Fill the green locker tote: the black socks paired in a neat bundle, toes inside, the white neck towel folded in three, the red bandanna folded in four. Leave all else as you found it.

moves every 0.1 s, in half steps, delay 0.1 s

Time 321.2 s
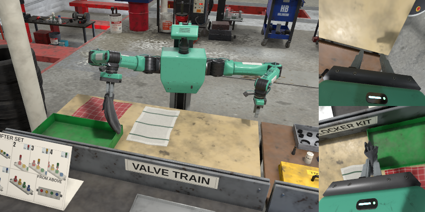C531 R431690589489591460403500525008e398674690 L661747634501600500516500599048e708702714

R384496469494490510500e495510503
R386496468494490510500e499508498
R386500468493490511500
R399516467492492514500
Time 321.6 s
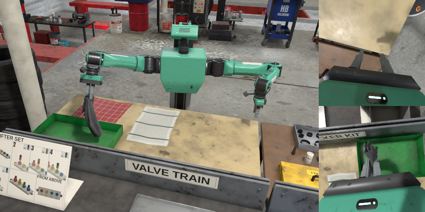C531 R405690582487589456402494517008e397676691 L661747634501600500516500599048e708702714

R415534466491496517500
R442556469493500520500
R474570471493502520500
R510568478495502515500
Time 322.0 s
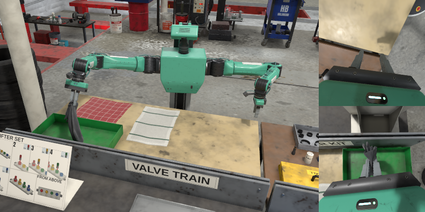C531 R386698574478584451403483515008e396680690 L661747634501600500516500599048e708702714

R540560486496502509500
R559552490498500504500e502508492
R568548493498498497500e505502488
R573550494499498494500e505510485
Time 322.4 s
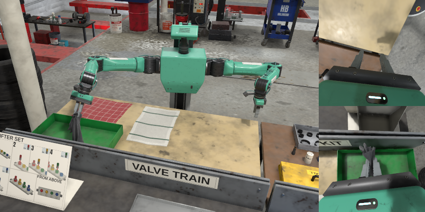C531 R392712570471581449404476516008e396684689 L661747634501600500516500599048e708702714

R571556495499498491500e504518484
R569558494501496486500e506514483
R567560495503496485500e506518483
R567560495500496484500e507520480
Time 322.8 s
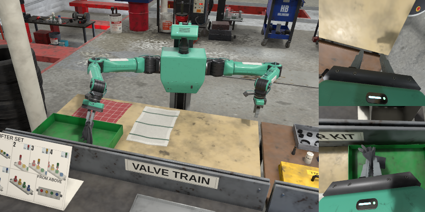C531 R408724568478583448402483514008e396687687 L661747634501600500516500599048e708702714

R564562495501496483500
R545562497501496483500
R522562498500500481500
R485554502506510478500
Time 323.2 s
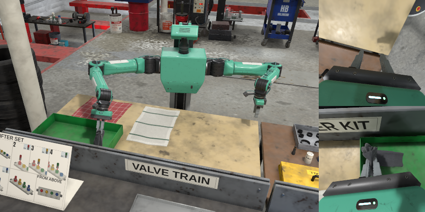C531 R421739566490585449401495512008e397691684 L661747634501600500516500599048e708702714

R457544502514516476500
R444544503516520472500
R442544504517520469500
R442540504515518470500
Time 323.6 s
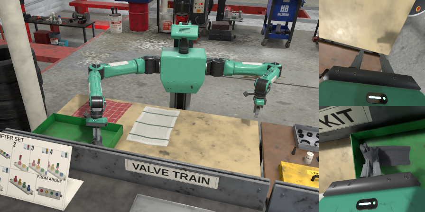C531 R414750566501590457403512523008e398697682 L661747634501600500516500599048e708702714

R445536505513516471500
R447532505511516475500
R451528503510514478500
R454526504511512480500
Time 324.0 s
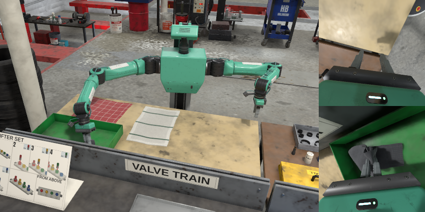C531 R402759567517593466412530537008e400702678 L661747634501600500516500599048e708702714

R458524504510512482500
R474512504506508490500
R492502502501502497500
hold
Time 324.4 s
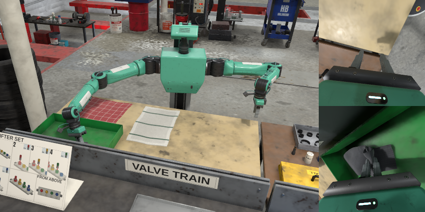C531 R393764567526592471420538546008e404706673 L661747634501600500516500599048e708702714

hold
R501498502
hold
R501498502
hold
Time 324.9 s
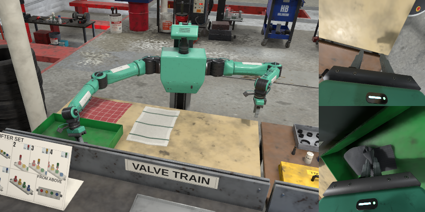C531 R393764567526592471420538546008e404706673 L661747634501600500516500599048e708702714

hold
R503498501500500500517 L495498503
R501494502500500500527 L490498503
R499480505 L484500505500498500500
R498460508500500500510 L477500504
R497430511 L464498505500496500500
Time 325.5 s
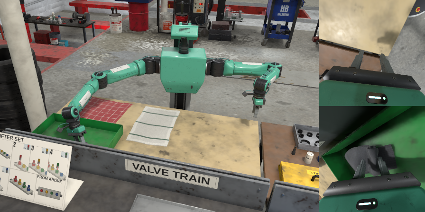C531 R393763567526592471420538546035e404705673 L659747635501600500515500599048e708702713

R504408519498496501505 L451498508500494500500
R540414532497482506500e477456539 L443498510500494500500
R579436544496470514500 L446498511499494503500
R604466550497462515500 L456500508499494503500
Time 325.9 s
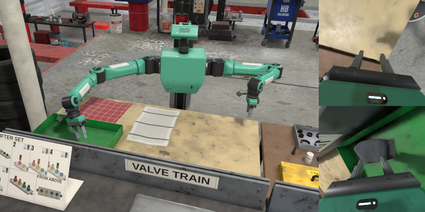C531 R396746571526592471416536541050e400698679 L649747636501600500511500599048e707701707

R616490550497458515500 L468500505500496500500
R619500548497458515500 L472498503500496500500
R619502548497458515500 L473498505
R620504550497456515500 L471498506500498500500
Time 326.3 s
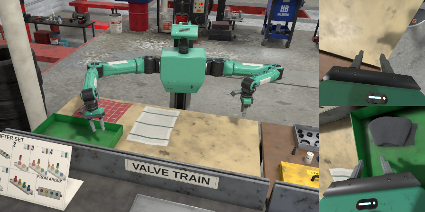C531 R420742582521595476404525513050e395695688 L640747637500600500507500600048e706701702

R619502548498458513500e505492492 L473498505500498500500
R621502547498456513500e510488482 L473500505500496500500e493492476
R619502548500456512500e516488472 L473498505
R620504550500456512500 L471498506500496500500
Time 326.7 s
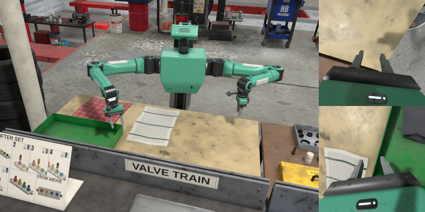C531 R446743592517596480403513480050e395693687 L634747637500600500505500600048e705700697

R619502548500456512500 L471500506
R619502548500456512500 L471498506501498502500
R616502548502458511500e537482445 L474498506501496502500
R616502548502458511500 L474498506
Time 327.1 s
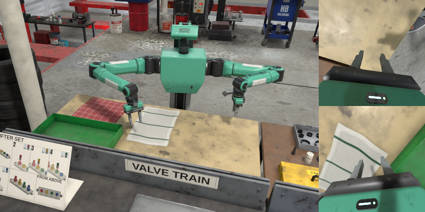C531 R473744603513598484414504449050e400691679 L627747638500600500503500600048e703699691

R617500549502456511500 L471498506498498501500
R617502549503456510500 L471498506498496501500
R616502548502458508500e572482430 L473500505500496500500
R617502549502456508500 L471500506
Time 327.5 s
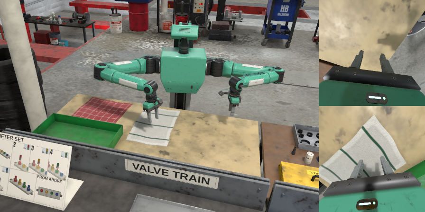C531 R499744614509599490436498424050e412687664 L621747639500600500500500600048e701699686

R617502549504456507500 L471498506500498500500
R615502549504456507500 L471498506500496500500
R615502549504456507500 L471498506500496500500
R617500549506456506500e613490443 L471498506500496500500
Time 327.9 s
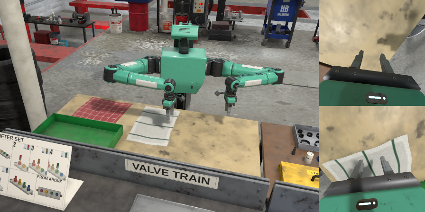C531 R525745625505600494465496406050e432684649 L615747639500600500498500600048e698698680

R614500547505458504500e613492452 L471498506
R602500542504462502500e601496463 L474498506500498500500
R582502537504468502500e589504473 L477498504500498500500
R545500522503482501500 L486498504
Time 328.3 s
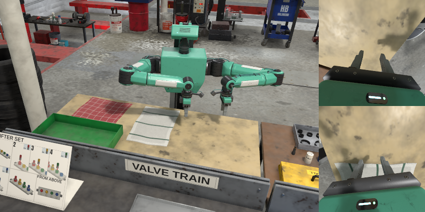C531 R550746635501600499497499400050e457682639 L609747640500600500496500600048e695698674

hold
hold
hold
hold
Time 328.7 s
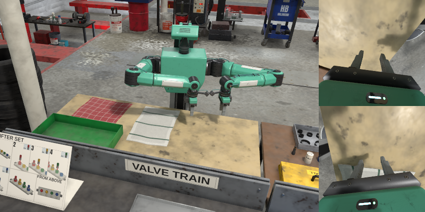C531 R556746638500600500505500400050e463682637 L608747640500600500495500600048e694698673

hold
hold
L498498501
hold
hold
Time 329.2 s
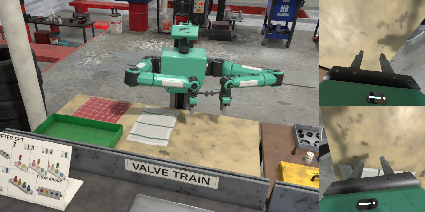C531 R556746637500600500505500400050e463682637 L608747640500600500495500600048e694698673

hold
B498496497
B493485487
B487471475
B482460466
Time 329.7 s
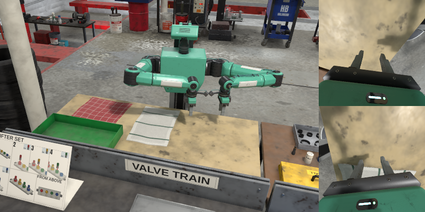C531 R553746638500600501503501400050e458682640 L605747640499600500497500600048e690698672

B480456463
B482460466
B487470474
B494485487
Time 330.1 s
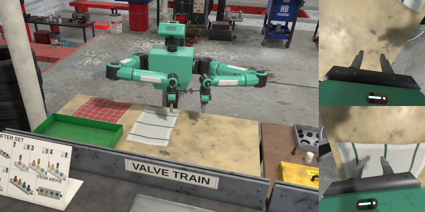C531 R521746649501600500492500400050e430682660 L573746645501600500508500600048e664698666

B497491492
B495483485
B491467474
B487456466
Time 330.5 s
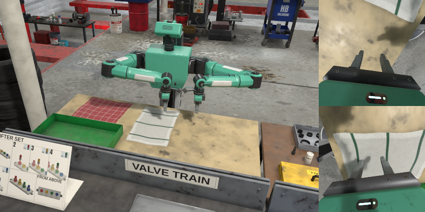C531 R513747652500600501488501401050e420682667 L565748646499600501512499599048e654698665

B486453464
B488458467
B492469476
B496486488
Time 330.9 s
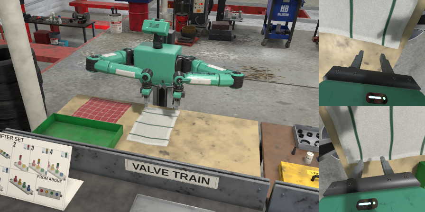C531 R481746665501600500478500403050e393682689 L532746654501600500523500597048e625698661

hold
hold
hold
hold
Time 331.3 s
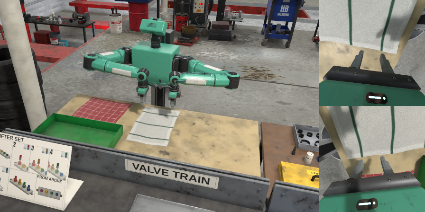C531 R478746667500600500476500403050e388682693 L528747654500600500524500597048e620698661

hold
hold
hold
R499524503 L501524502
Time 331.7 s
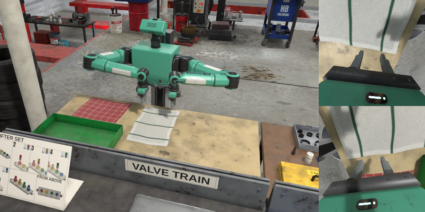C531 R477746667501600500476500403050e388682694 L527747655500600500524500597048e620698661

R497550502 L499550503
R496568500 L497564502
R497572502 L497568502
R499564503498502501500 L499564503
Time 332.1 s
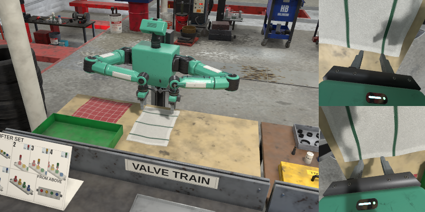C531 R477756667500600500476500403050e388688692 L528756655500600500524500597048e620702661

R499554503 L501554502498502501500
R500548504500500500500 L499546503
R498542504 L499540503
R498524501 L499524503e496504498
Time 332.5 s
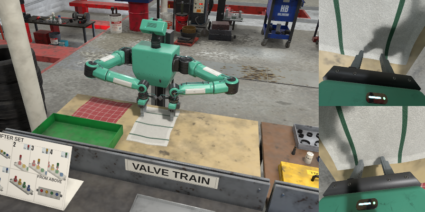C531 R477769667500600500475500403050e389695691 L528770655500600500525500597048e620707661

hold
hold
hold
R499506503500500500490 L499502503500500500490
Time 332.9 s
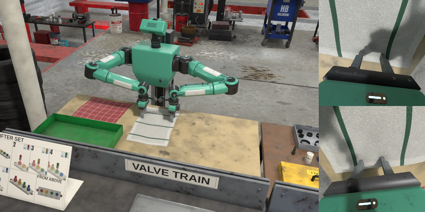C531 R477772667500600500475500403050e389697691 L528772655500600499525501597048e620707661

R499504503 L499502503500500500490
hold
hold
R497504502500500500490 L499504503500500500490
